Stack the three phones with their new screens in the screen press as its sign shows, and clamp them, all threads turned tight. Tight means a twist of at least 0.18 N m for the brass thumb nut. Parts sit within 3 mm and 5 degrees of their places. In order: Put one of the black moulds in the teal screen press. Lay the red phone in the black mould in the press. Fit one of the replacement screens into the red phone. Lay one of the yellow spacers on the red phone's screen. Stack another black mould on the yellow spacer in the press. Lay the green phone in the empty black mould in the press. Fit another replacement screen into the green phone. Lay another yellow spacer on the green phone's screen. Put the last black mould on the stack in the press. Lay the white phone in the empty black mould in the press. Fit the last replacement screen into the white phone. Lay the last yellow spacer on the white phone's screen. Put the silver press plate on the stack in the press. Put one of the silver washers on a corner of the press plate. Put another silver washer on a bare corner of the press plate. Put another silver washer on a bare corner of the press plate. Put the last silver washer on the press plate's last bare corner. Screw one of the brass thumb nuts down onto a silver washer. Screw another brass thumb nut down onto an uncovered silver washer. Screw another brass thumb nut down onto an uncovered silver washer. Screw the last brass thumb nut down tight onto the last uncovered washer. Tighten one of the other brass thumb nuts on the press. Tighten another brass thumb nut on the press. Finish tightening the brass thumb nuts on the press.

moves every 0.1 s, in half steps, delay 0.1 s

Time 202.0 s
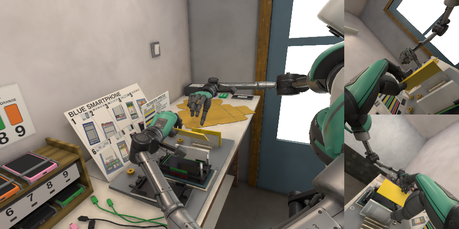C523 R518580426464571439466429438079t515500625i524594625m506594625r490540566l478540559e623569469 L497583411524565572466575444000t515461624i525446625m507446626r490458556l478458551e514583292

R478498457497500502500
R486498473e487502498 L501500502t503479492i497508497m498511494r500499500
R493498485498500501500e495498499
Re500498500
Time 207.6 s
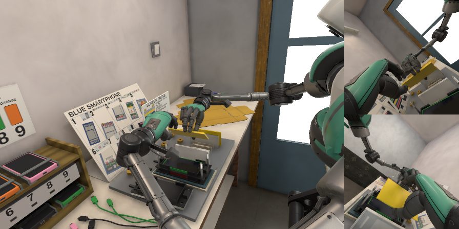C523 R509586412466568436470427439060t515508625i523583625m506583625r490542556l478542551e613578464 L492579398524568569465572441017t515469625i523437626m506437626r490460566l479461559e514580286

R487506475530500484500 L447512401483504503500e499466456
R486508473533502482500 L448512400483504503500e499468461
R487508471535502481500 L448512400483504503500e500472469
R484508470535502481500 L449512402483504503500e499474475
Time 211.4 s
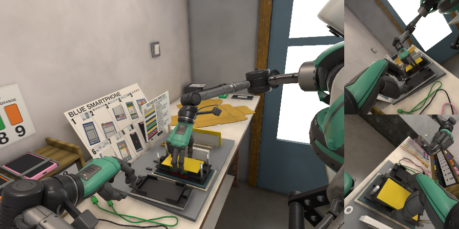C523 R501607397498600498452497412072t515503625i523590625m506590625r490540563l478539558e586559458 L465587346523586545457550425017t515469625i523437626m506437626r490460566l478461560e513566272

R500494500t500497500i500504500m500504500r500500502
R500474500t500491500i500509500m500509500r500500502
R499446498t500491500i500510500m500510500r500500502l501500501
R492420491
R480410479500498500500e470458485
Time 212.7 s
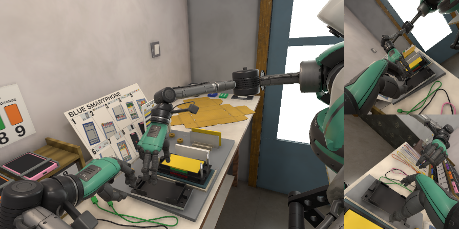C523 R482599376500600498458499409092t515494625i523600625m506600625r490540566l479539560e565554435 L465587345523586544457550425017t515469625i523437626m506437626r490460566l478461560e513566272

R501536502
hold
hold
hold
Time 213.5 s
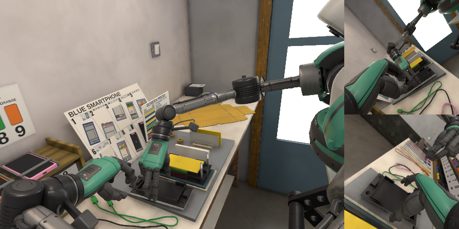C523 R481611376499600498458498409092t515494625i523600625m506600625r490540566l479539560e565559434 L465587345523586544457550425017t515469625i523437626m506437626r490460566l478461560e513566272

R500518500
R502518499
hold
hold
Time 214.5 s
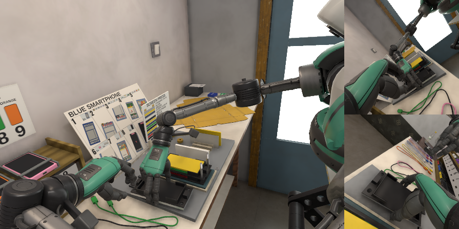C523 R481615375499600498458498409084t515497625i523596626m506596625r490540566l479539560e565562433 L465587345523586545457550425017t515469625i523437626m506437626r490460566l478461560e513566272

Ri500496500m500495500
Rt500499500i500499500m500499500
Rt500516501i500493501m500493500r500500499l500500499
Rt501535498i499485500m500485498r500500497l500500497
Rt503550492i499477499m500477496
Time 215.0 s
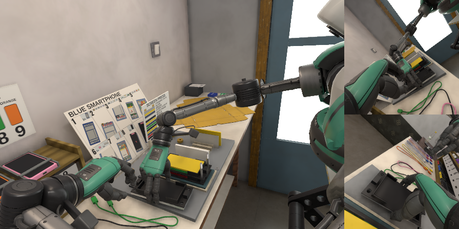C523 R481615375499600498458498409078t515499625i523592626m506592625r490540566l479539559e565562433 L465587345523586545457550425017t515469625i523437626m506437626r490460566l478461560e513566272

Rt503547492r500500497
Rt503547492i499476499m499476496r500500497l501501498
Rl501501498
Rt503547491r500500497l501501498
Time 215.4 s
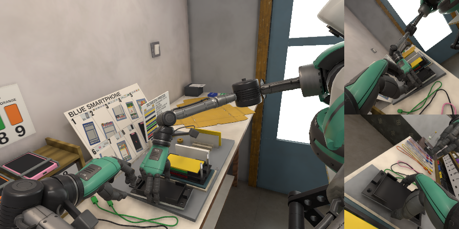C523 R481615375499600498458498409074t515502625i524592626m507592625r490540562l479540556e565562433 L465587346523586545457550425017t515469625i523437626m506437626r490460566l478461560e513566272

Rr500501497l500500498
R500494500
R500476500r500501497l500500498
R500452500
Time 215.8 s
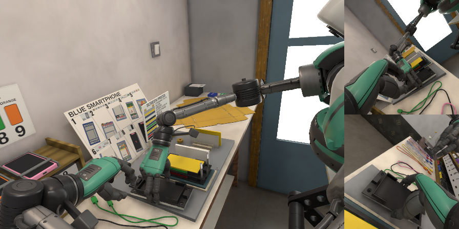C523 R481615375499600498458498409074t515503625i524592626m506592625r490541559l479540554e565562433 L465587346523586545457550425017t515469625i523437626m506437626r490460566l478461560e513566272

R502428499e497464511
R503414501r500501499l500501499e497456514 L503498501
R509412511e504456521 L508496514496500500500
R520422525500502500500 L517496527492500502500
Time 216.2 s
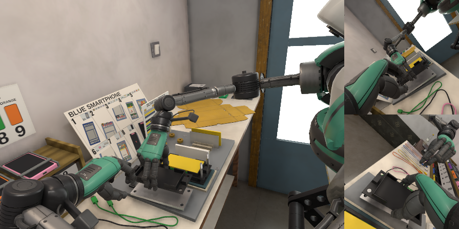C523 R481600375498600498458498409074t515503625i524592626m506592625r490541557l478541552e565556435 L465587346523587544457550425017t515469625i523437626m506437626r490460566l478461560e513566272

R540448550500504500500r500501499l500501499 L529490551490500506500
R561478573499506498500 L538490566486500508500e496492505
R571494586499508498500 L541488571485500509500e492490510
R569500582499508498500 L538488566486500508500
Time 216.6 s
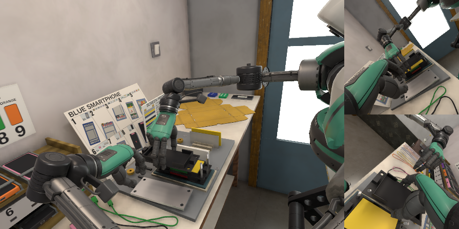C523 R490591387498600498455498411074t515503625i524592626m506592625r490542556l478542551e571551446 L471585356520591537454542421017t515469625i523437626m506437626r490460566l478461560e512565272

R551516560 L529492548490500506500
R529526536501502497500 L519494531
R511522514502502499500 L507498512498500501500
R504508502
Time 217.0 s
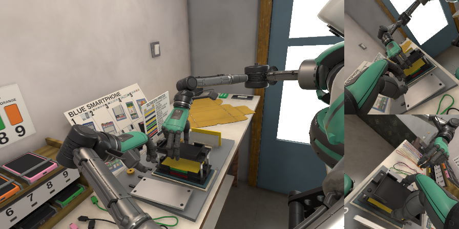C523 R499594398499600498452498412074t515503625i524592626m506592625r490542556l478542551e583554457 L476584365517594531453535419017t515469625i523437626m506437626r490460566l478461560e511564275

R502500499500500500500
L500498500
R501500502
R501504502
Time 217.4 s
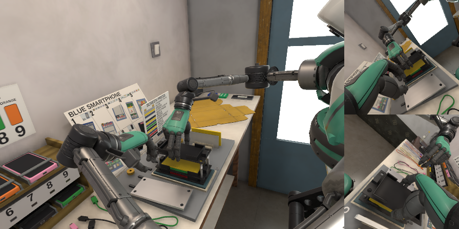C523 R500595398499600498452498412074t515503625i524592626m506592625r490542556l478542551e584554458 L476584365517594530453535419017t515469625i523437626m506437626r490460566l478461560e511564275

R501512502498500501500
R501516502
R501514502
R500508500
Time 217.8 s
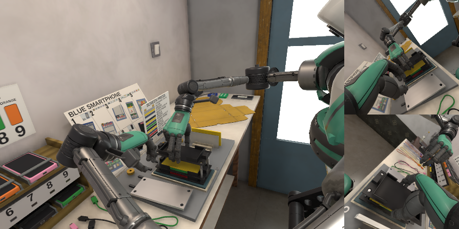C523 R500597398498600498452497412074t515503625i524592626m506592625r490542556l478542551e584555458 L476584365517594531453535419017t515469625i523437626m506437626r490460566l478461560e511564276

hold
hold
hold
R502500499e499492503
R502506499
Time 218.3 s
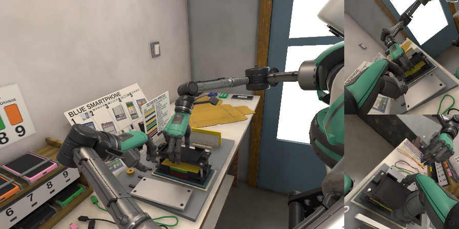C523 R500598398498600498452497412074t515503625i524592626m506592625r490542556l478542551e584556458 L476584365517594531453535419017t515469625i523437626m506437626r490460566l478461560e511564276

R500510500
R500510500
R500510500
R502510499i498475499m500476496r499501500
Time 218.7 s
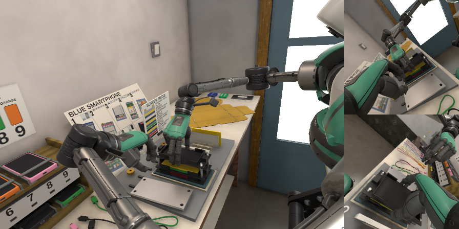C523 R499600398498600498452497412074t515503625i524592626m506592625r490542556l478542551e584556458 L476584365517594531453535419017t515469625i523437626m506437626r490460566l478461560e510565276

R502508499
hold
R500500500
hold
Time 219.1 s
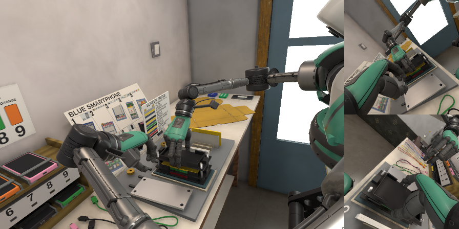C523 R500602398498600498452497412074t515503625i524592626m507592625r490543556l478542551e585557458 L476584365517594531453535419017t515469625i523437626m506437626r490460566l478461560e510565276

R503500501
R501500502
hold
R498500501
hold
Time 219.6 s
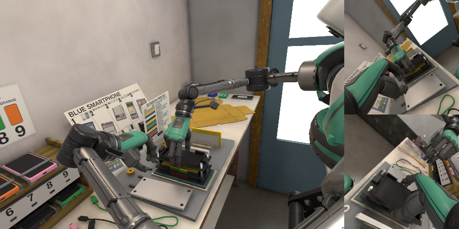C523 R500602398498600498452497412074t515503625i524592626m507592625r490543556l478542551e585557458 L476584365517594531453535419017t515469625i523437626m506437626r490460566l478461560e510565276

hold
R502500499
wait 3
R500510500
R500520500497500499500
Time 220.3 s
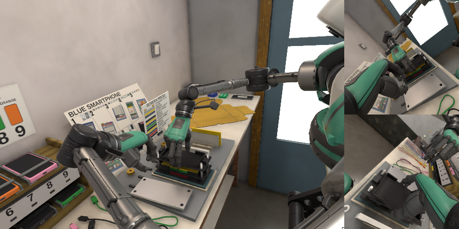C523 R500602398498600498452497412074t515503625i524592626m507592625r490543556l478542551e585557458 L476584365517594531453535419017t515469625i523437626m506437626r490460566l478461560e510565276

R500522500
R500514500
R500506500
R502502499
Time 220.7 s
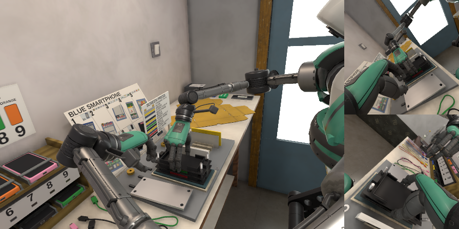C523 R499606398498600496452496412074t515503625i524592626m507592625r490543556l478542551e585559458 L476584365517594531453535419017t515469625i523437626m506437626r490460566l478461560e510565276

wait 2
Rt502536496i498481500m500482498
Rt501512501i499494501m500494500
Rt500499500i500501500m500501500
Rt500499500i500501500m500501500
Rt500499500i500502500m500502500
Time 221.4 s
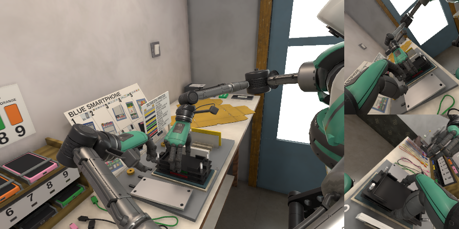C523 R500607398498600496452496412077t516501625i523593626m507593626r490543556l478542551e585559458 L476584365517594531453535419017t515469625i523437626m506437626r490460566l478461560e510565276

Rt500499500i500502500m500502500
Rt500498500i500503500m500503500
Ri500501500
Rt500498500i500501500r500499502l500499501
Rr500498506l501498505
Rr500499504l501497505
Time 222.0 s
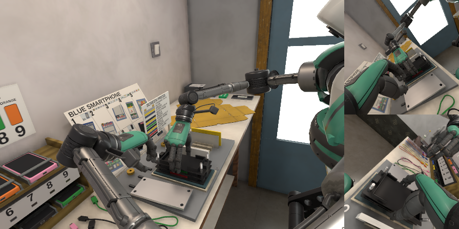C523 R500607398498600496452496412085t515497625i523596626m507597625r490542557l478542551e585559458 L476584365517594531453535419017t515469625i523437626m506437626r490460566l478461560e510565276

Rr501497504l500499504
Rr501498504l500500503
R500496500t500502500i500498500m500498500r500499505l501500504 L502500503t500499500i500501500m500501500
R500474500t500505501 L508500516499500503500t500494498i500504499m500504498r500500499
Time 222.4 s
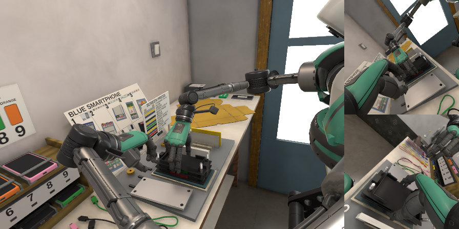C523 R500607398498600496452496412085t515497625i523597626m507597625r491539563l478540557e585559458 L476584365517594531453535419017t515469625i523437626m506437626r490460566l478461560e510565276

R501446502t500520501i500491501m500490500r500501500l501500500 L518502533499500505500t500498500i500503500m500503500r500501500
R508420514497500502500t500501500i500501500m500499500r500500501l500500501 L531504558495500508500t500494499i500503499m500503499r500500499l501499499
R518410529491500505500t500512500i500493501m500493500r500500499l500500499e529470524 L543506582495500510500t501491497i500504498m500504498r500500497l501499498e488502533
R535428561481500511500t500491499i500503499m500504500r500500501l500499501e564488543 L549508596493500511500t500501500i500499500m500499500r500500501l501500500e485500544
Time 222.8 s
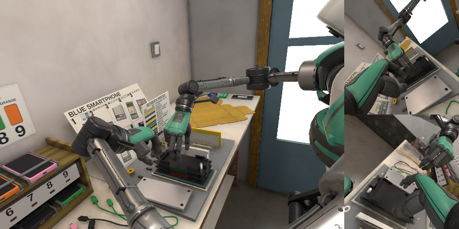C523 R500595400497600495452494413070t515507626i523592626m507591626r490540565l479540559e585556459 L480585374513595529452531418009t515464624i523441625m506440625r490460565l479461559e510565278

R552458588472500515500e594514550 L550506601494498513500m500498501r500500501l500500501
R559482604468500517500e610532545 L551508602494498513500
R559486607467500518500e610530534 L553506601496498512500t500503501
R559488604467500518500e601526523 L551508598496498512500
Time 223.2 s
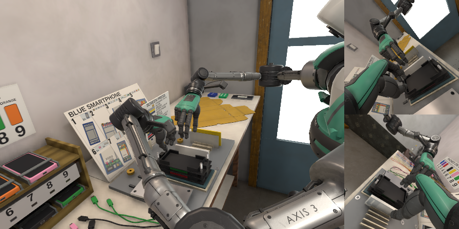C523 R510586416486596477454473416078t515501625i523594625m507594626r490540566l479539560e602557468 L490587394504597524450523417012t515466624i523439625m506439625r490460566l479461560e506566289

R559490604467500518500e591520515 L550514596496500512500
R556492599470500516500 L546530591496500512500
R550494589472500515500 L539548579496498509500
R536496562478500511500 L526558550497498507500
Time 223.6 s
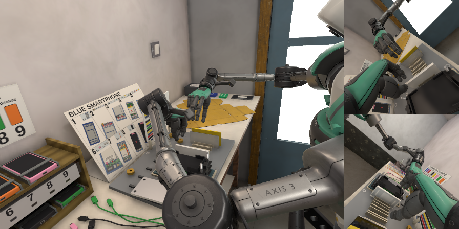C523 R521583436474586457459449424079t515500625i523594625m507594626r490540566l479539560e622561472 L500591413497598520448516416013t515467624i523439625m506439625r490460566l479461560e505565304

R520498537487500506500 L511556522
R508500514 L502534503501500502500
R502500503 L499514498
R500500500500500500500
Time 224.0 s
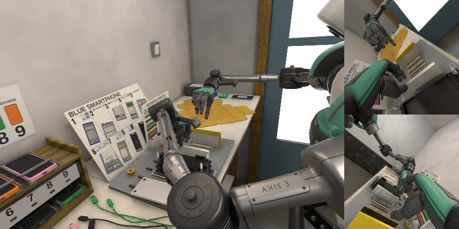C523 R525582443470581450461442429079t515500625i523594625m507594626r490540566l479539560e627562472 L502600418494598519448514415013t515467624i523439625m506439625r490460566l479461560e506569310

hold
L500500500
L499508498
L499518498
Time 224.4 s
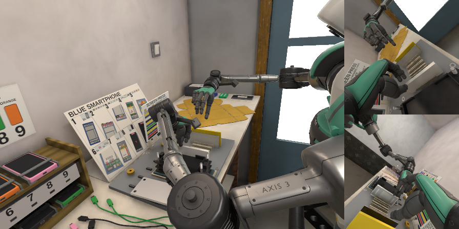C523 R525582443470581450461441429079t515500625i523594625m507594626r490540566l479539560e627562471 L502601418494598520448514415013t515467624i523439625m506439625r490460566l479461560e506569310

L499520498
L500516500
L500514500
L500512500
